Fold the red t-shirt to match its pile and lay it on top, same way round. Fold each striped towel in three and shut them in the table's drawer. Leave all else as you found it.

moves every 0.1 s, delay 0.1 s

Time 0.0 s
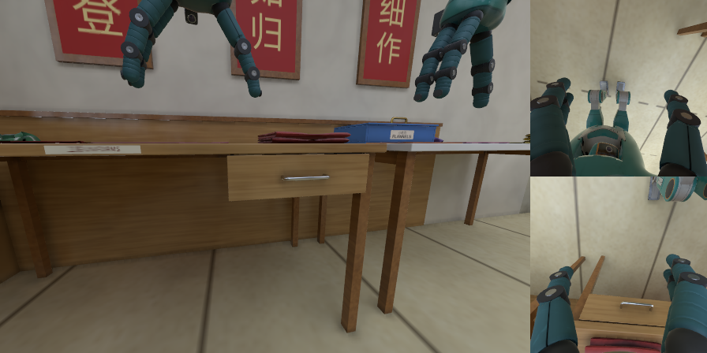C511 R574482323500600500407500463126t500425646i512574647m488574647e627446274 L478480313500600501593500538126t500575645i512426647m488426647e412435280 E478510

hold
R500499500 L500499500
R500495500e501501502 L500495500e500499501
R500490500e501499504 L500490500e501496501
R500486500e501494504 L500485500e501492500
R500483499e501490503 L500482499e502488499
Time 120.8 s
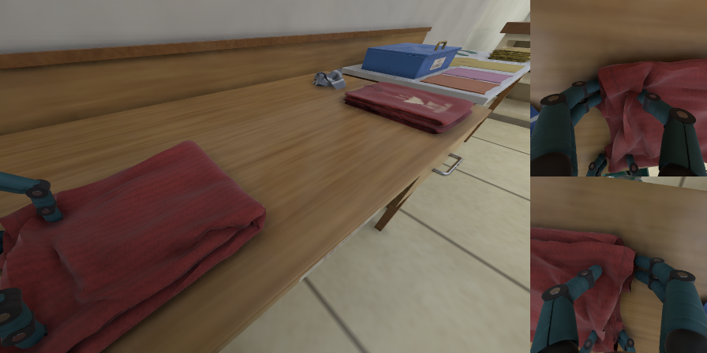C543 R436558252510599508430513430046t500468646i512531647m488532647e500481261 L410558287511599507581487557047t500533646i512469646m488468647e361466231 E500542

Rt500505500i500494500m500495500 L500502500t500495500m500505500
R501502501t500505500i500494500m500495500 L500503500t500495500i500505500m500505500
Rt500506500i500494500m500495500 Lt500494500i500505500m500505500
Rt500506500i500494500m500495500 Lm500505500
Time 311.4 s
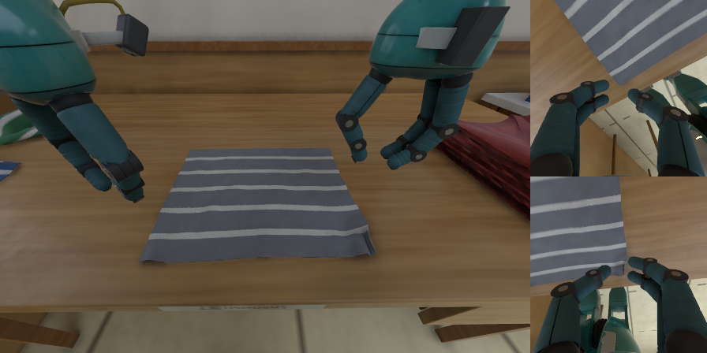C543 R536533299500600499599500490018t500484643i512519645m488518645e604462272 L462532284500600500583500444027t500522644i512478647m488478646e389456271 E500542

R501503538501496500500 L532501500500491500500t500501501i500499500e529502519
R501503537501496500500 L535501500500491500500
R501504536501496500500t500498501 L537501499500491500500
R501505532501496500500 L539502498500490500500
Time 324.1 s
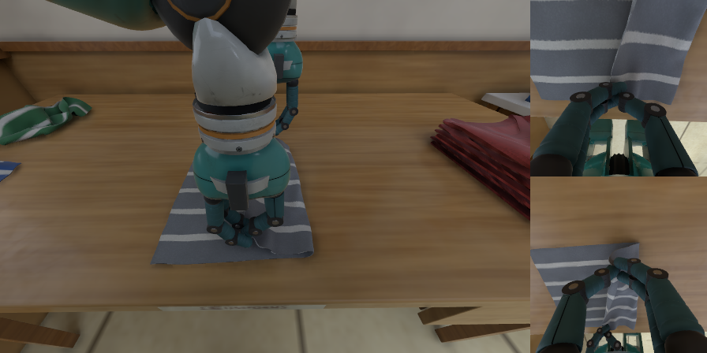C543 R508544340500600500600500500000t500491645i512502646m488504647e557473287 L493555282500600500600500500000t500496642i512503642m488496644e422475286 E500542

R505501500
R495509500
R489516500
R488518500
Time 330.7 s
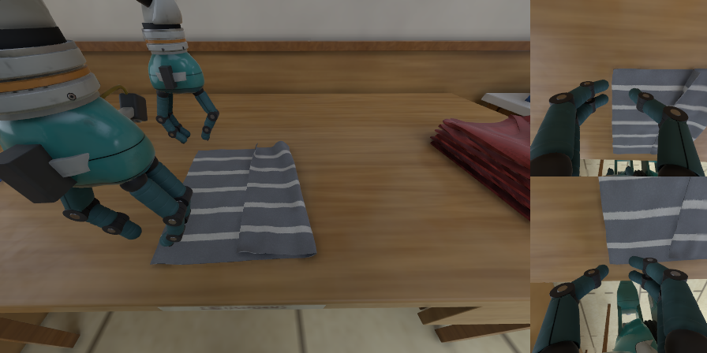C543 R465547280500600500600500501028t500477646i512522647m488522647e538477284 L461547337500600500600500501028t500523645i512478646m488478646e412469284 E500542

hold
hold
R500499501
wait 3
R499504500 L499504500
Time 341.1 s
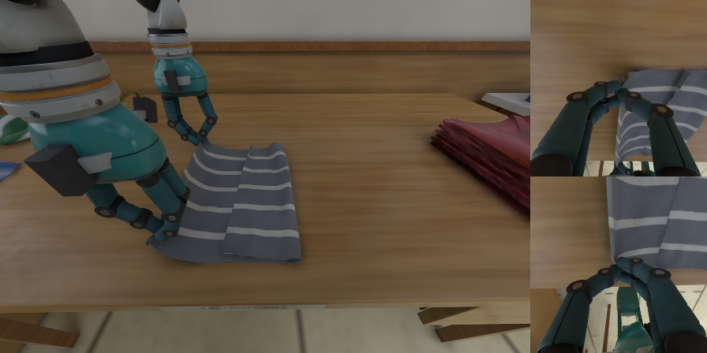C543 R466549283500600500600500501000t500496645i512505646m488506646e539477284 L462549337500600500600500500000t500506645i512495647m488498645e413470284 E500542

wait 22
R503497499 L502495502
R506493499 L505491502
R509490499 L509488502
R510489499 L511488501
R513489500 L513488501
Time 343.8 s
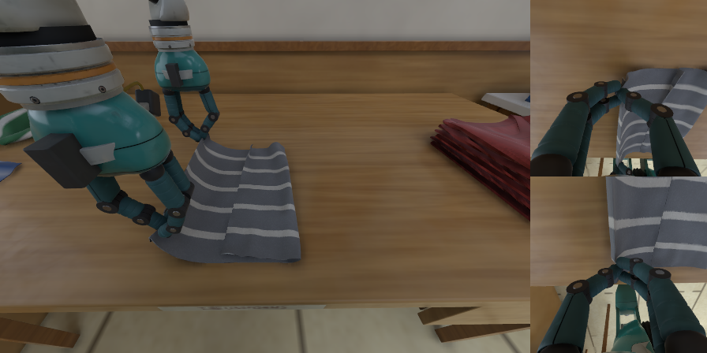C543 R468547283500600500600500501000t500496645i512505646m488506646e541476284 L464546337500600500600500500000t500506645i512495647m488498645e415469284 E500542

R515490499 L515488501
R518491499500501500500 L519489501
R520493500 L521492501
R523495500 L523493502
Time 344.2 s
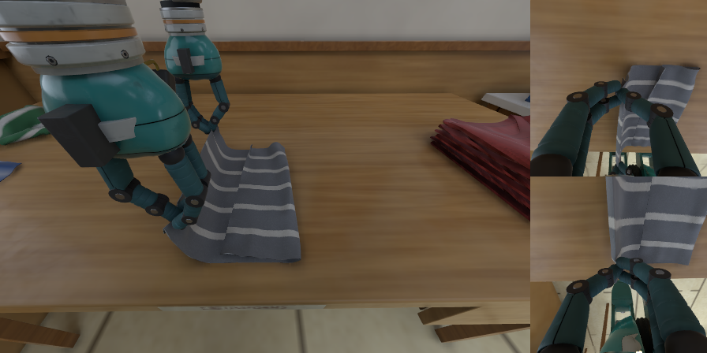C543 R474542283500600500600500500000t500496645i512505646m488506646e548473286 L471541337500600500600500500000t500506645i512495647m488498645e419467286 E500542

R524496500 L525494502
R525499500 L526497501
R525503500 L526501501
R524506500 L525505501
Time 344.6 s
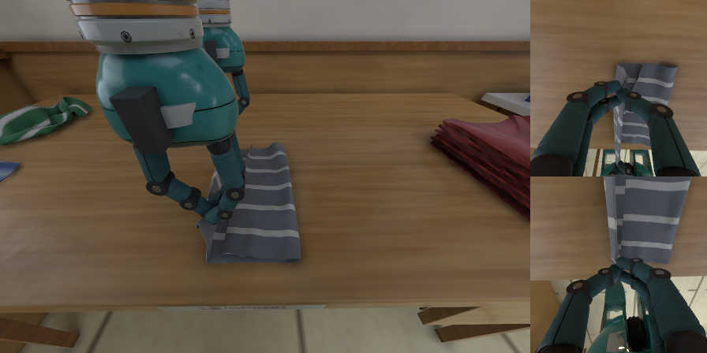C543 R485541283500600500600500500000t500496645i512505646m488506646e558472287 L481539337500600500600500500000t500506645i512495647m488498645e427467287 E500542

R523509500 L524509501
R520512500 L521512501
R517514500 L518513501
R514515500 L515515501
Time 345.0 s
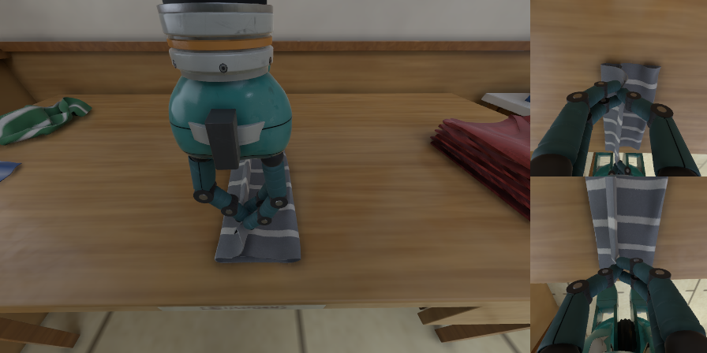C543 R494544283500600500600500500000t500496645i512505646m488506646e567473286 L491543337500600500600500500000t500506645i512495647m488498645e437469288 E500542

R512516500 L512516501
R509515499 L509515501
R506513499 L507514500
R504512499 L505512500
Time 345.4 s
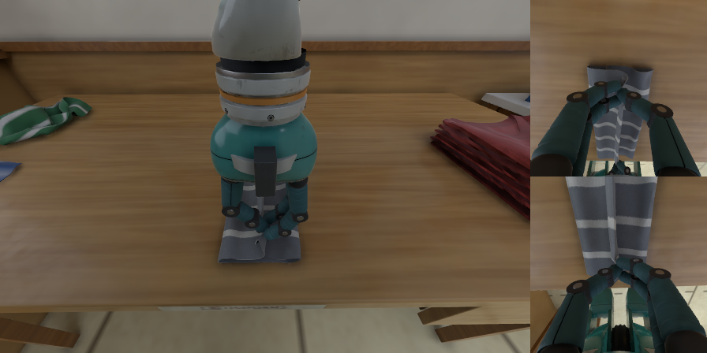C543 R500551283500600500600500500000t500496645i512505646m488506646e572476285 L497549337500600500600500500000t500506645i512495647m488498645e443474288 E500542

R503510500 L503510501
R501506500 L502505501
hold
hold
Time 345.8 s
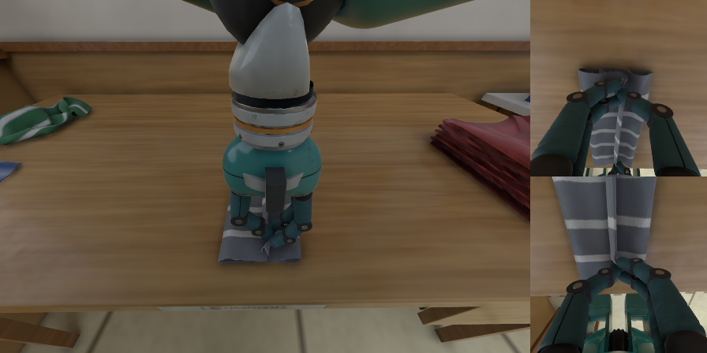C543 R501555283500600500600500500000t500496645i512505646m488506646e573479284 L498554337500600500600500500000t500506645i512495647m488498645e446476287 E500542

L499500501500499500500
hold
hold
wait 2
R500500500500500497500t500526483 L500499500500500496500t500476485
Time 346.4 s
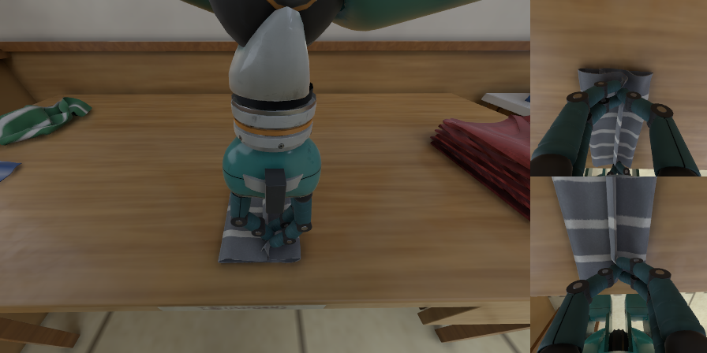C543 R501555283500600500600500500000t500496645i512505646m488506646e573479284 L498554337500600500600500500000t500506645i512495647m488498645e446476287 E500542

R500500500500500493500t500516489i500489493m500488493 L500499500501500493500t500484490i500512492m500509494
R499500500500500491500t500497497i500505498m500503498 L499500501501500491500t500502498i500496498m500493499
R499500500500499490500t500483500i500516500m500514500 L500500501500500490500t500515501i500485500m500482501
R501500500500499490500t500480501i500518501m500516501 L501499500500500490500t500518502i500483501m500480502
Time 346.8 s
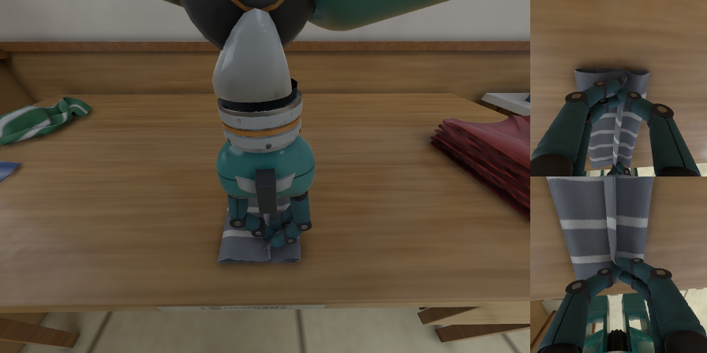C543 R502555283508600500600492500000t500495644i512506645m488507646e568478285 L499554337509600501600491500000t500506644i512494646m488497645e441477287 E500542

R502500501500500490500t500482502i500515502m500515502 L502500499500500490500t500517502m500483502
R502500501501500491500t500493501i500507501m500507501 L502500500500500490500t500507501i500493501m500493501
R502500501501500491500i500501500m500502500 L502500500500500491500t500502500i500498500
R503500501500500491500t500501500 L502500500500500491500t500499500
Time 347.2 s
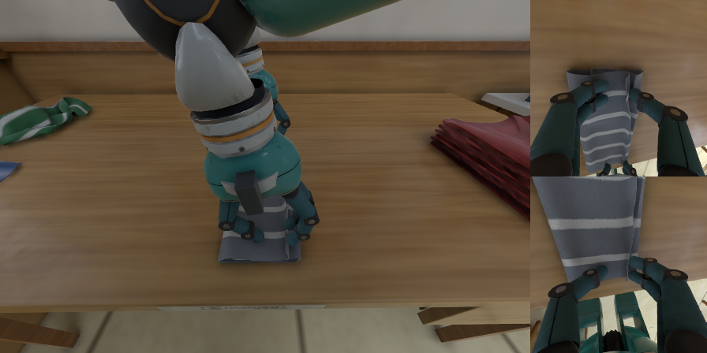C543 R503555283522597500597478501030t500476645i512523647m488522647e560477286 L500554337523597500597477500029t500524646i512478647m488477647e434480287 E500542

R503500501500500491500 L504500499500500491500
R505501500 L505501500500500494500
R506500500500500498500 L507500500
R509500500 L510501500
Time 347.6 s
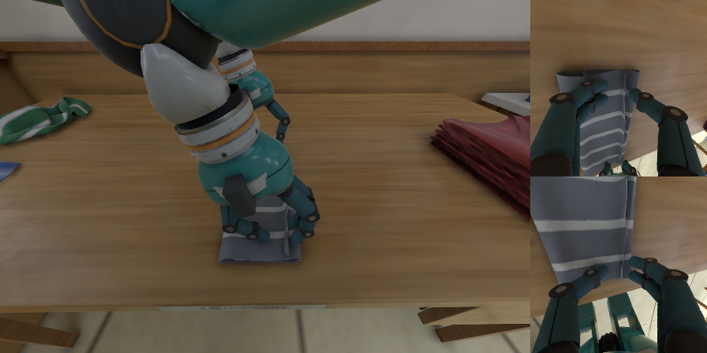C543 R505555283533594499594467501028t500476645i512522646m488522646e555476286 L501554337534594500594466500029t500523646i512478647m488478647e430482286 E500542

R511500500 L512501500
R512501500 L512501500
R512501500 L513500500
R512501500 L512500501
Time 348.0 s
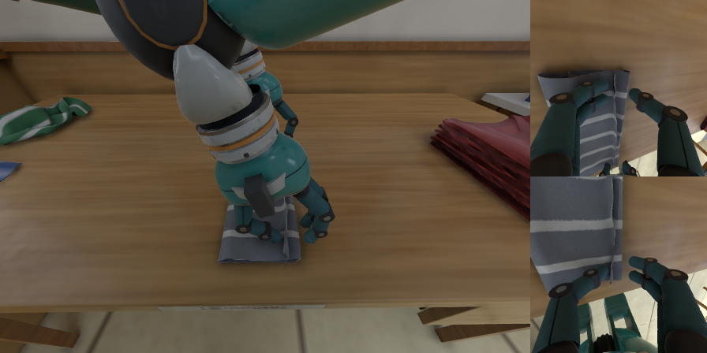C543 R509555283534594499594466501028t500476645i512522646m488522646e559476286 L506554337534594500594466500028t500523646i512478647m488478647e434483286 E500542

R511501501 L511501500
R508501501 L508501500
R505501500 L506501500
R503501500 L503502500
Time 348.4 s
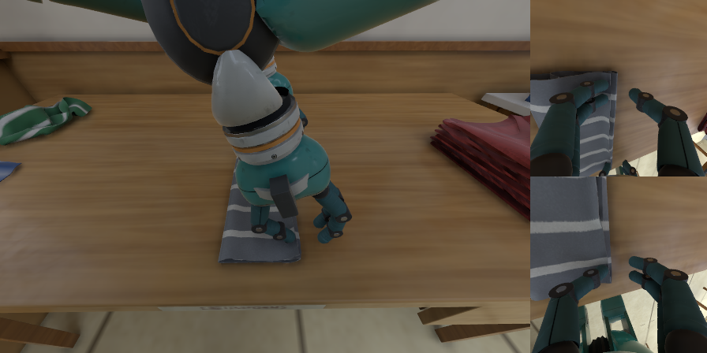C543 R513556283534594499594466501028t500476645i512522646m488522646e563476286 L511554337534594500594466500028t500523646i512478647m488478647e438483286 E500542

R501502500 L501503500
R501503500 L501503500
L501502500500500501500
R501498500500500503500 L500498500500500503500
